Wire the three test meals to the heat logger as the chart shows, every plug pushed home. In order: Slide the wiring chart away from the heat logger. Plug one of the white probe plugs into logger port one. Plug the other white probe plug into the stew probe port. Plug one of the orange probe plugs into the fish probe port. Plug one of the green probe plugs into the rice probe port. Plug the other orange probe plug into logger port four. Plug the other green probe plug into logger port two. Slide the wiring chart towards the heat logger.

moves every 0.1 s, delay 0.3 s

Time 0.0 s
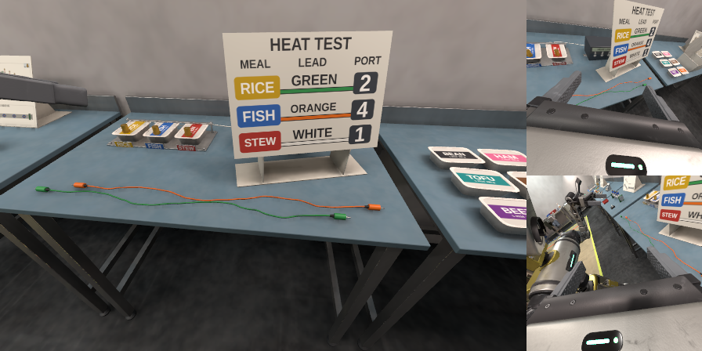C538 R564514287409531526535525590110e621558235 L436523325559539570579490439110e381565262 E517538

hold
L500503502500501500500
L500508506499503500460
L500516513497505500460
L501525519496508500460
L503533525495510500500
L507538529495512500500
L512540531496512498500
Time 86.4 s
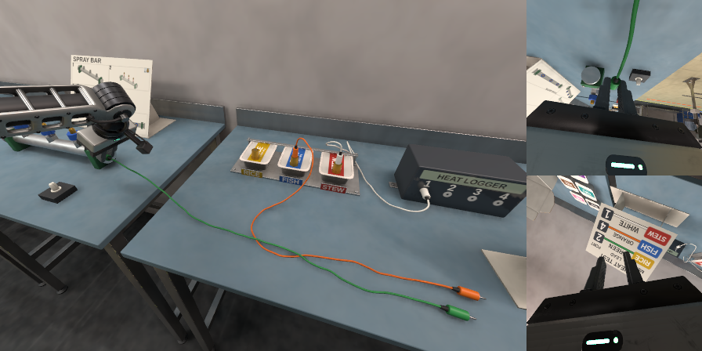C538 R628522214562542566429566525032e582566155 L393580374442577528458501409014e391524296 E517538

L517500504506496483500
L518499504506496483500
L519499504506496483500
L520499505506496482500
L519499505505496482500
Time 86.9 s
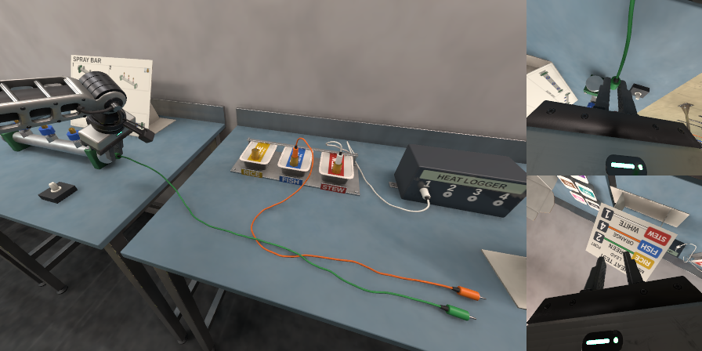C538 R628522214562542566429566525032e582566155 L400580375460586531465517408014e389525294 E517538

L520498505505495482500
L521498505505495482500
L522498505505496482500
L523497505505496481500
L524497505504495481500
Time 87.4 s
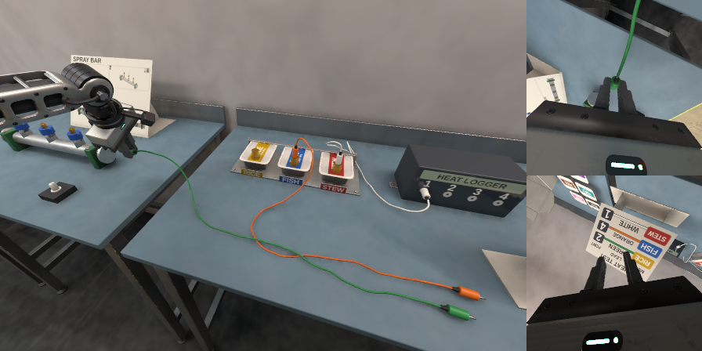C538 R628522214562542566429566525032e582566155 L410579378487591538482536408014e387527292 E517538

L526497505502495482500
L528496505501495482500
L530496505500495482500
L533496505498495482500
L537496505497495482500e507497509
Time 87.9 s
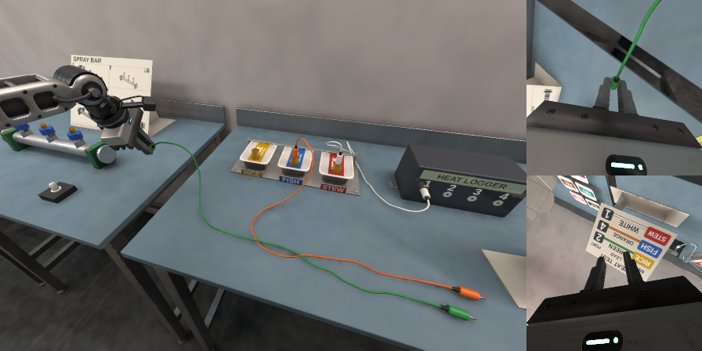C538 R628522214562542566429566525032e582566155 L423578380514588545505545411014e386528290 E517538

L540496505495494482500e510496513
L543495505494494483500e512497515
L547497505494494483500e515498518
L549497506494494483500
L549497506494495483500
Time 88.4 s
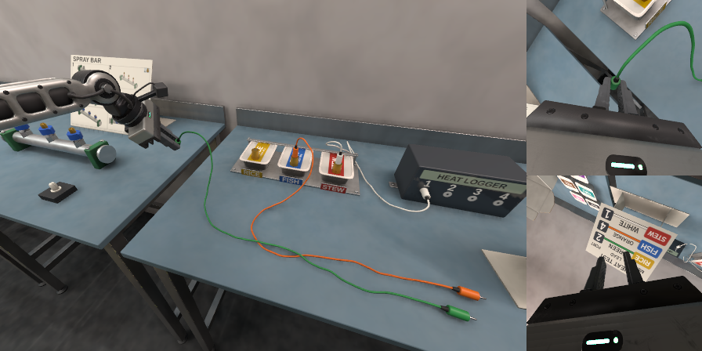C538 R628522214562542566429566525032e582566155 L440576383536582544526537411014e389527295 E517538

L548497506494495483500
L543498505495495484500
L535499504496496487500
L524499503497497491500
L514499501498498494500
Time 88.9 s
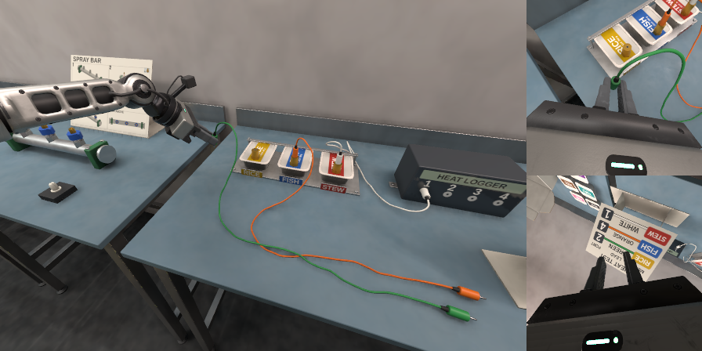C538 R628522214562542566429566525032e582566155 L468574386558571540545512412014e398528304 E517538

L507499500
hold
L500500500500500500500
hold
hold
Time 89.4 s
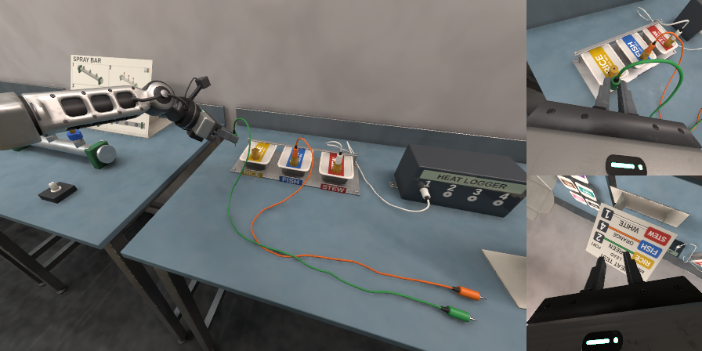C538 R628522214562542566429566525032e582566155 L480573388566564539551500414014e402530308 E517538

hold
L504502502
L509504506
L517508510
L522510513
L523511514
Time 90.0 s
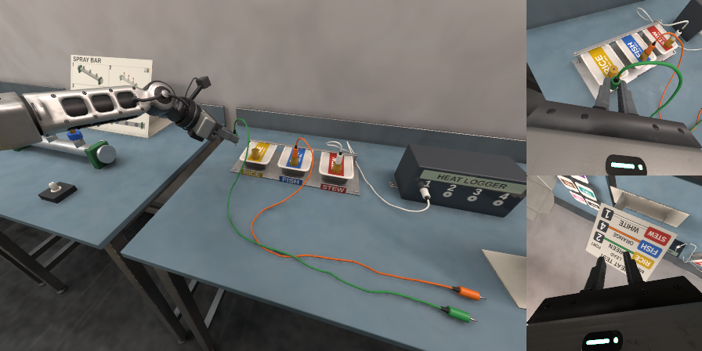C538 R628522214562542566429566525032e582566155 L481574388566564539551500414014e403530308 E517538

L521510512501500500500
L515509509
L508508505
L503508502
L501509501
